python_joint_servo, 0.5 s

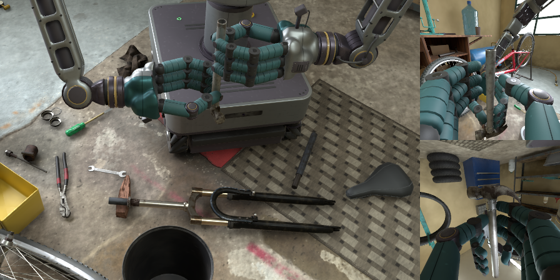R joints 69 98 33 66 4 74 128, 505 -178 543, 8 100 -4, -99 9 5, 16, tips 0 -17 231, 37 25 234, 0 27 234, -37 30 234. L joints 9 86 -8 92 -108 -78 91, 501 -159 688, -14 -99 -1, -99 14 -1, 40, tips 0 35 232, 37 -33 235, 0 -33 235, -37 -33 235. Torso joints 23. Camera 1372 -421 1402, -62 18 -76, 20 98 7
right.servo_j([1.211, 1.714, 0.577, 1.158, 0.070, 1.295, 2.230])
right.gripper.move(0.016)
right.move_thumb(0.000, -0.017, 0.231)
right.move_index(0.037, 0.025, 0.234)
right.move_middle(0.000, 0.027, 0.234)
right.move_ring(-0.037, 0.030, 0.234)
left.servo_j([0.159, 1.503, -0.139, 1.610, -1.886, -1.357, 1.596])
left.gripper.move(0.040)
left.move_thumb(0.000, 0.035, 0.232)
left.move_index(0.037, -0.033, 0.235)
left.move_middle(0.000, -0.033, 0.235)
left.move_ring(-0.037, -0.033, 0.235)
torso.move(0.023)

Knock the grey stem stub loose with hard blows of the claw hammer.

right.servo_j([1.211, 1.713, 0.577, 1.159, 0.071, 1.296, 2.230])
right.gripper.move(0.001)
right.move_thumb(0.000, -0.001, 0.225)
right.move_index(0.037, 0.014, 0.229)
right.move_middle(0.000, 0.019, 0.232)
right.move_ring(-0.037, 0.020, 0.231)
left.servo_j([0.159, 1.501, -0.140, 1.612, -1.885, -1.355, 1.596])
left.gripper.move(0.026)
left.move_thumb(0.000, 0.028, 0.232)
left.move_index(0.037, -0.024, 0.235)
left.move_middle(0.000, -0.024, 0.235)
left.move_ring(-0.037, -0.026, 0.235)
